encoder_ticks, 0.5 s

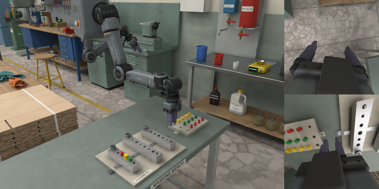R joints 5 15 68 81 8 -97 -5, 200 -701 904, -1 -1 -100, -94 -33 1, 25. L joints -9 -5 4 135 -45 -92 39, 430 202 1085, 57 0 -82, 0 -100 0, 94. Torso joints 577. Base. Camera -405 -1616 1526, 40 83 -39, 90 -44 -2
2100,2214,2816,2975,2135,949,1989,25,1943,1989,2094,3586,1536,1004,2487,94,577,0,0,2048

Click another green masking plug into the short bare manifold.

2160,2225,2665,2904,2176,984,2091,25,1942,1987,2095,3587,1536,1004,2485,94,577,0,0,2048
